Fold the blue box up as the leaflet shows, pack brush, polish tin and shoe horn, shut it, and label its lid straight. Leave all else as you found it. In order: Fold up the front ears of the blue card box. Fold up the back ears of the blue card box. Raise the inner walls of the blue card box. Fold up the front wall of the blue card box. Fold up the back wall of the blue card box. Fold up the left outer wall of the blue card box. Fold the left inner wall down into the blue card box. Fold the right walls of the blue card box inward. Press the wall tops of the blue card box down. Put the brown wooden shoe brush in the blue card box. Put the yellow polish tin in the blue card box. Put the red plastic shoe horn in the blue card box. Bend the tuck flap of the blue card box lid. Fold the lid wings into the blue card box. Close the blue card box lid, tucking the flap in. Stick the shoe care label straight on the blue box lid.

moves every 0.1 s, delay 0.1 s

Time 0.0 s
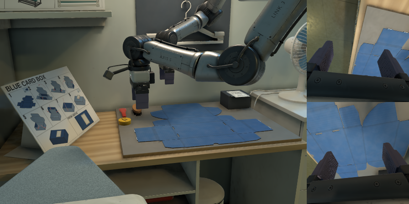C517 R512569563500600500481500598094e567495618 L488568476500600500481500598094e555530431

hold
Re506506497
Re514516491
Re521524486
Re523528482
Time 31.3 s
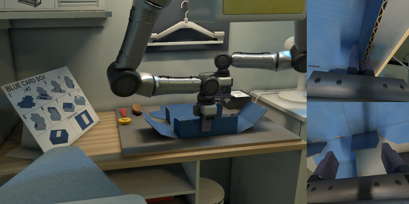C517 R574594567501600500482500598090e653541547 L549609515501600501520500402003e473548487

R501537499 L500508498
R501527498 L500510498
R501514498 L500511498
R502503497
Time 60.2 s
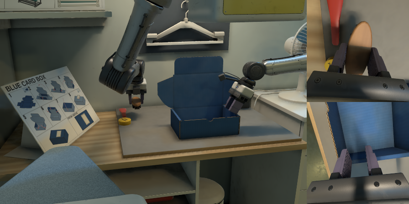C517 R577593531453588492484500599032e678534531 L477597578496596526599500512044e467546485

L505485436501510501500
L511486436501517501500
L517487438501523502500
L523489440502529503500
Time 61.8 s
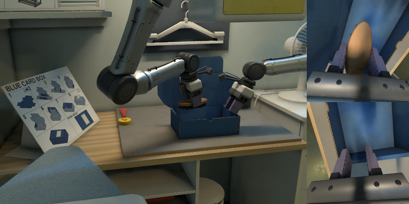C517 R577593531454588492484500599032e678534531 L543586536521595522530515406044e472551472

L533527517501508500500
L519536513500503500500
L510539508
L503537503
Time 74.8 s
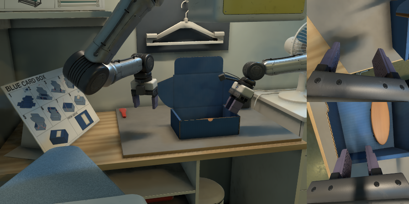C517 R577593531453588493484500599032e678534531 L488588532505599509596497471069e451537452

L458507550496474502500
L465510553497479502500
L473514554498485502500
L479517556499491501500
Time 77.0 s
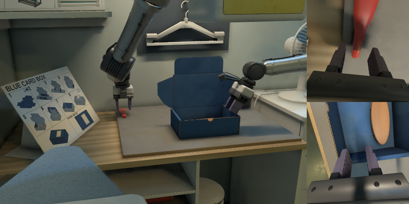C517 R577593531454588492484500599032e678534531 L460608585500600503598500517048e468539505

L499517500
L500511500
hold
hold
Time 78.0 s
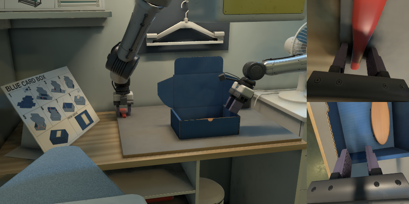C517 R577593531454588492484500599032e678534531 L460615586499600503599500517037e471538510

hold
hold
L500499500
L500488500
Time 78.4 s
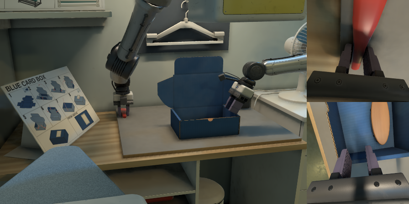C517 R577593531454588492484500599032e678534531 L460615586499600503599500517027e471538510

L500476500
L499475499
L500483499
L500492499
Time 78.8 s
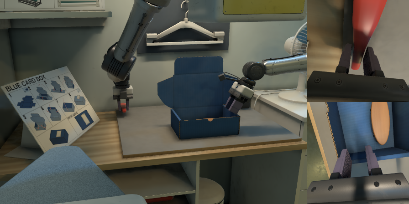C517 R577593531453588492484500599032e678534531 L460607586499600503598500517027e468538506

L500497500
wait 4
L501500501
hold
hold
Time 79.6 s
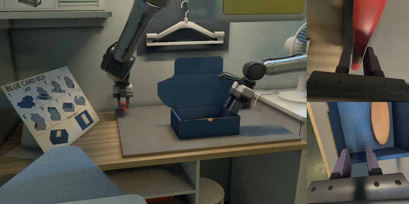C517 R577593531454588492484500599032e678534531 L460606586499600503598500517027e467538506

hold
L502497491500501500500
L505494480500502500500
L508490464500504500500
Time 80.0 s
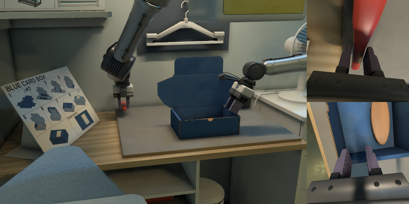C517 R577593531454588492484500599032e678534531 L461606585499600503599500517027e467539505

L511486452500505499500
L515483443500506499500
L517482440499507499500
L521483439499511499500
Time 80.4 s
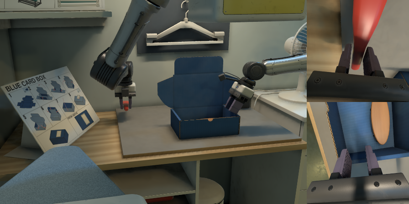C517 R577593531453588492484500599032e678534531 L466600567500600504599500510027e461543485

L524485440498516499500
L529487442498522498500
L533489444498527498500
L537491447498530498500
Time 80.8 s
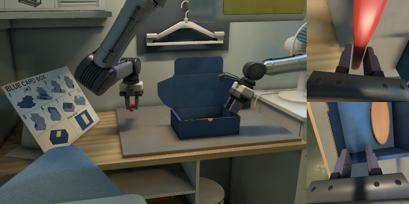C517 R577593531453588492484500599032e678534531 L478593540502600502599498484027e453539460

L541492452498532498500
L547494465498532497500
L554497479498532497500
L561499492498532498500
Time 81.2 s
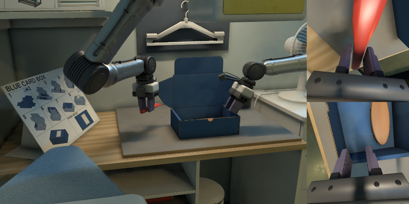C517 R577593531453588493484500599032e678534531 L494590524505600499585495447027e451537454

L565500500498532498500
L566500503498531498500
L565501504498531498500
L563504503498529498500
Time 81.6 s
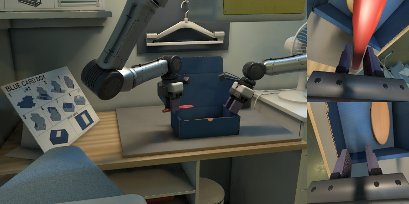C517 R577593531454588492484500599032e678534531 L523590524506600493548491413027e466547471

L559509503498525498500
L549518503499517498500
L537527503500510499500
L522536501500504499500
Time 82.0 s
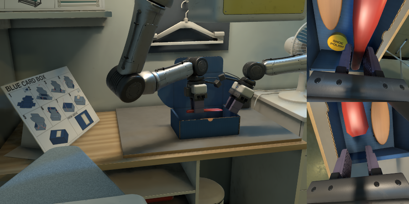C517 R577593531454588492484500599032e678534531 L544594526505599489519488403027e478552480

L511540501
L503537500
L500530500
L499519499
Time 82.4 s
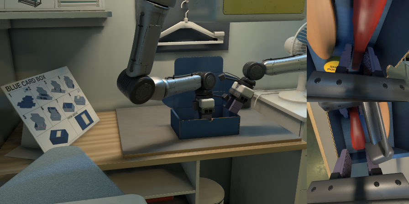C517 R577593531454588492484500599032e678534531 L551609526505599489516488402027e484554482

L500510500500500500500
hold
hold
hold
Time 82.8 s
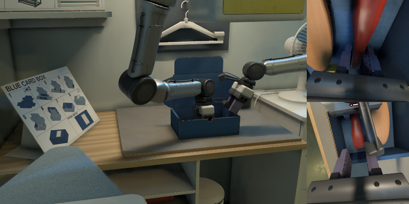C517 R577593531453588492484500599032e678534531 L551614526505599489516488402027e486554481

L500500500500500500500
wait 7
L500500500500500500510
hold
hold
hold
L499499501
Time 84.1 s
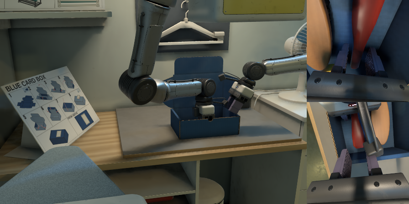C517 R577593531453588493484500599032e678534531 L551614526505599489516488402037e486554481

L499493501
L499483501500500499500
L500467500
L499455500
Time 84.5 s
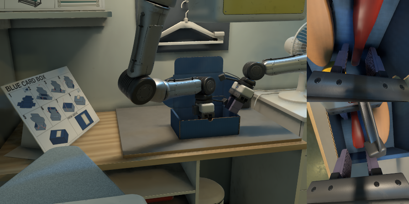C517 R577593531453588492484500599032e678534531 L551609526505599489516488402037e484553482

L495448500501500497500
L488446501501500494500
L475446502503500489500
L466447504504499484500
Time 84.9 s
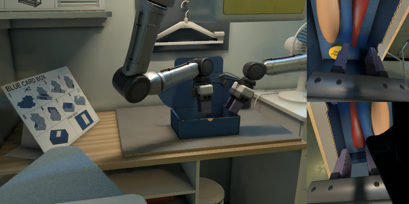C517 R577593531453588492484500599032e678534531 L548587527511599491515489402037e475551481

L459448504505499481500
L458448505506499479500
L459448507506499479500
L461448512506499479500
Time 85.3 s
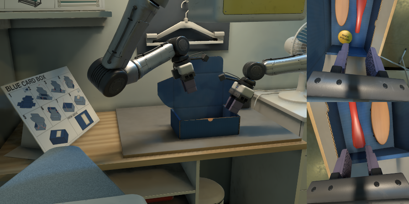C517 R577593531453588492484500599032e678534531 L533568528534594498515493401037e459543474

L468449523506499480500e467473491
L476452532506499481500e480482503
L489460539505499483500
L499474539504499486500
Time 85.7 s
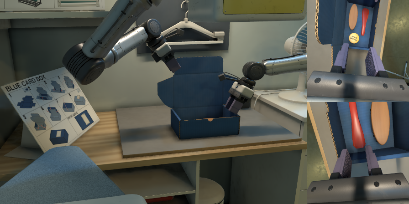C517 R577593531453588493484500599032e678534531 L520548536558581507515498401037e445533470

L513494530502499490500
L522512518501499494500
L526522509
L524523504
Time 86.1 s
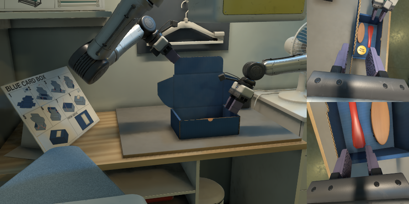C517 R577593531454588492484500599032e678534531 L523543548570571511516500401037e449535478

L518518502
L511512501
L505506500
hold
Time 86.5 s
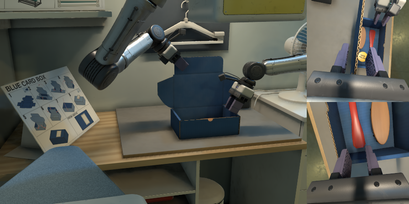C517 R577593531454588492484500599032e678534531 L531551550570571511516500401037e455540479

L499500500
hold
hold
L500500500500500500463
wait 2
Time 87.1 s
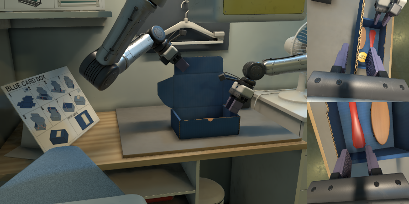C517 R577593531454588492484500599032e678534531 L531551550570571511516500401037e455540479

hold
hold
hold
hold
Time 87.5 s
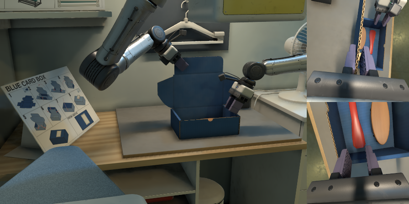C517 R577593531454588492484500599032e678534531 L531551550570571511516500401008e455540479

hold
hold
L500500498505501501500
L500500496512501502500
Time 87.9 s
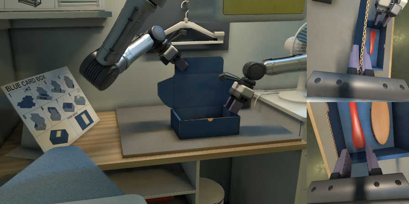C517 R577593531454588492484500599032e678534531 L531551550570571512517500401002e456540479

L501501493520501503500
L501502492528501504500e499502465
L501503491533501505500e500502456
L501504490535501505500e501500453
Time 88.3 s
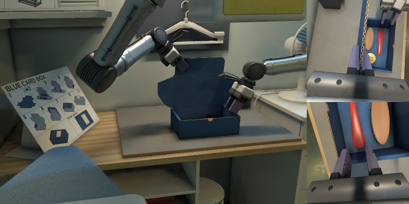C517 R577593531453588493484500599032e678534531 L532552548567568530516526405002e455541470

L501505491536501505500
L501506492536500505500
L500507493535500505500
L500507494535500505500
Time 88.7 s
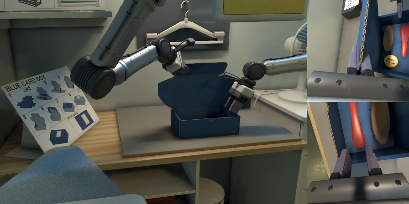C517 R577593531453588493484500599032e678534531 L533554544562548562511573433002e457540447

L500508496535500505500
L500508497534500505500
L500509499534500505500
L500509500534500505500
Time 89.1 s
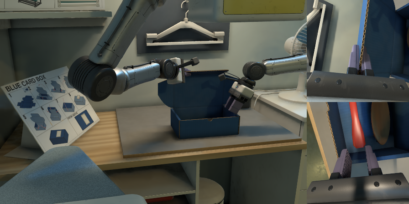C517 R577593531453588493484500599032e678534531 L533556542559521578505595470002e458538439

L500508500530500504500
L500506500523499503500
L500504500514499502500
hold
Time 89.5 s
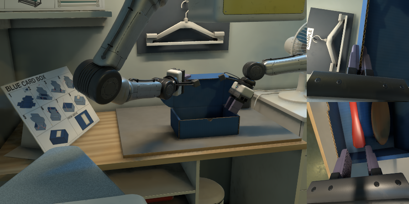C517 R577593531453588493484500599032e678534531 L533559541559491580498599512002e462541439

hold
L500501501500499500530
hold
hold
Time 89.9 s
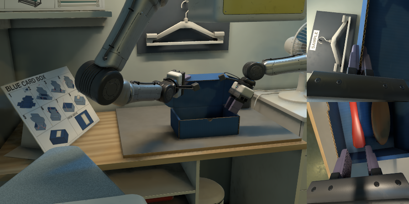C517 R577593531453588493484500599032e678534531 L533560541559488580497599517002e463541439

hold
hold
hold
L500500500
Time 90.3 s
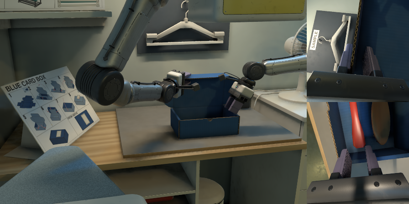C517 R577593531453588493484500599032e678534531 L533560542559488580497599517033e463541439

hold
hold
L500500500498500500500
L500499500493500499500
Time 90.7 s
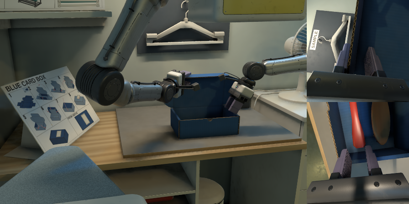C517 R577593531453588493484500599032e678534531 L533560542559488580497599517033e463541439

L499496499485500498500
L498493498476500497500
R502504500 L495490496470500496500
R502503500 L491487493467500496500e484487497
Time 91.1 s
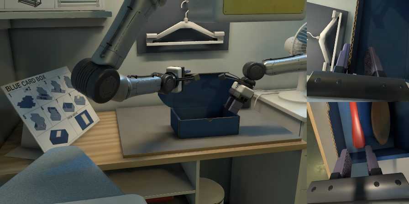C517 R577593531453588493484500599032e678534531 L532558541559507581501600491032e461539438

R506497500 L485484488467500496500e479483497
R512488501 L479480483468500496500
R518475504 L474484486468499496500
R522466509500500501500 L470492494467499498500
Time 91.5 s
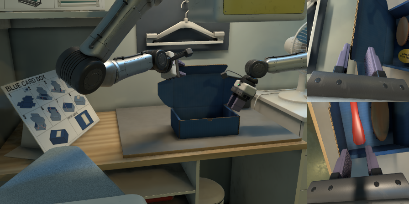C517 R580590531454588492484500599032e680532531 L525550535560538570508584447032e452532436

R524461516500500503500 L469504505466499499500
R525459523499500505500 L470513513466498500500e477486538
R524460527499500506500 L470519518465497500500e486494539
R522461530500500507500 L471520518465497500500e492498540
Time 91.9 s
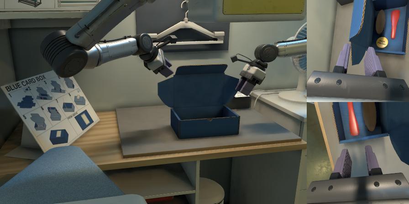C517 R589574538449586492484500599032e691518536 L513553537560565546512550414032e439523447

R515467533501500507500 L474516516469498500500
R507476537502500507500 L479513513475499500500
R500485534502500506500 L486509508483499500500
R496492527502500504500 L492505504491500500500
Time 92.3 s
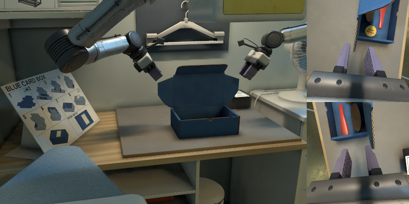C517 R595561553441581493484497599032e698501542 L503559543560578518515511402032e436522462

R496497515502500503500 L497502501496500500500
R498500506 L499501500
hold
hold
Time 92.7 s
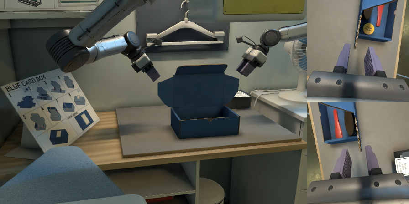C517 R593560558439579495484494599032e698500544 L501560544560579514516505401032e436523465

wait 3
R499501500
R498502500
hold
hold
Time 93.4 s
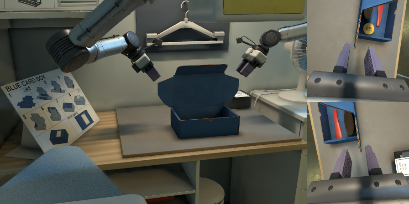C517 R593560558439579495484494599032e698500544 L501560544560579514516505401032e436523465

hold
R498503500 L502503502
R494508500499500500500 L505507504499500500500
R490514500 L511513506498500500500
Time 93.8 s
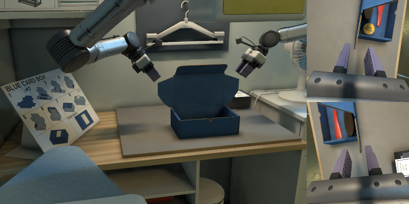C517 R592561558439579495484494599032e697501544 L502561544560579514516505401032e436523465

R487518501499500499500 L515518506
R485521500499500499500 L517522504
R484520500499500500500 L517522503
R488516500499500500500 L514518502
